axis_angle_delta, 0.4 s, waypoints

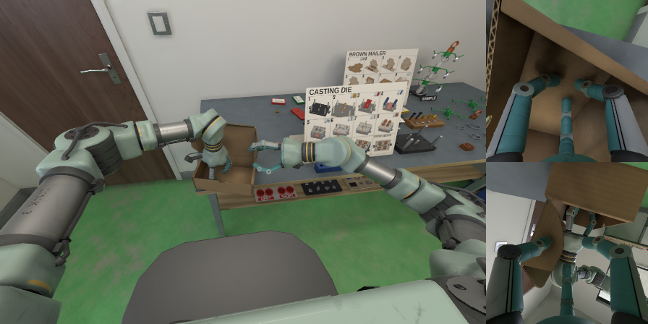R 499 -116 145, 42 83 -36, -84 50 19, 55, tips 0 -37 147, 31 18 147, -30 17 146. L 541 28 19, 5 3 -100, 74 67 5, 32, tips 0 22 147, 24 -7 147, -21 -13 147. Base. Head -8 48. Camera 99 -14 561, 66 -9 -74, -14 -99 0

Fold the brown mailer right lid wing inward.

right position: 1.2 3.5 0.4; rotation: 0.09 -0.02 -1.00 7.5; gripper: 5.2; thumb: 0.0 0.5 0.0; index: 0.1 -0.1 0.0; middle: 0.0 0.0 0.0
left position: -0.2 0.3 -1.7; rotation: 0.90 -0.39 0.17 0.4; gripper: 4.0; thumb: 0.0 0.0 0.0; index: 0.7 -1.3 0.5; middle: -0.1 0.3 0.1
base: 0.0 0.0 0.0
